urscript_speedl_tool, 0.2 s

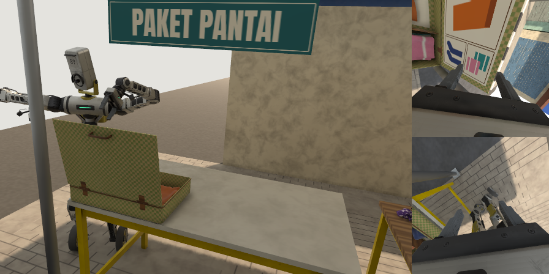R -1012 545 1725, 0 100 0, -78 0 62, 81. L -485 320 1423, -23 64 -73, -20 -76 -61, 75. Base. Camera 808, 2 28 96, 100 -6 0

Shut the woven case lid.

speedl(in_tool([0.002, -0.005, 0.001, 0.00, 0.00, 0.00]), a=5) # right
rq_move(68) # right
speedl(in_tool([0.000, 0.000, 0.000, 0.00, 0.00, 0.00]), a=5) # left
rq_move(82) # left
set_base([-0.001, 0.000, -0.15])
